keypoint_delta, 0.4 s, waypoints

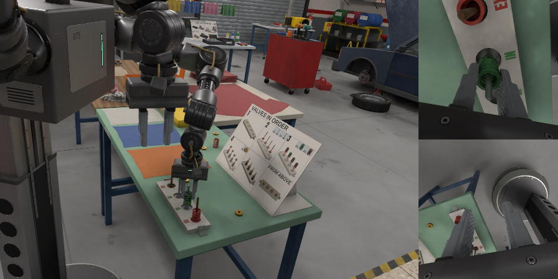R -78 285 612, 0 100 0, -93 0 -36, 36. L -2 629 938, 0 100 0, -100 0 0, 24. Base. Camera 697, 4 41 91, 99 -11 0

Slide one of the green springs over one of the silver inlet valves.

R500500500 L499510500525501500477501500 B500500500
